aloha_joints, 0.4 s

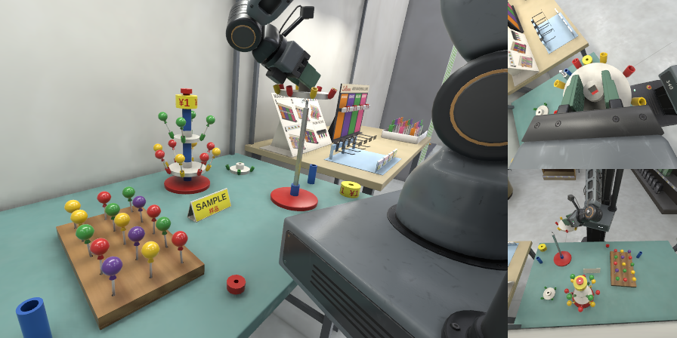R joints -19 17 112 -54 89 -45, 436 -32 364, -7 -88 -47, -100 9 0, 31. Torso joints 536. Base. Camera -72 400 365, 81 -49 -34, -49 -87 7
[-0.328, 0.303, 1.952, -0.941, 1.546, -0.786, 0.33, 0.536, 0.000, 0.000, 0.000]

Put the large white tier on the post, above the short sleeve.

[-0.224, 0.364, 1.856, -1.001, 1.497, -0.861, 0.00, 0.536, 0.000, 0.000, 0.000]
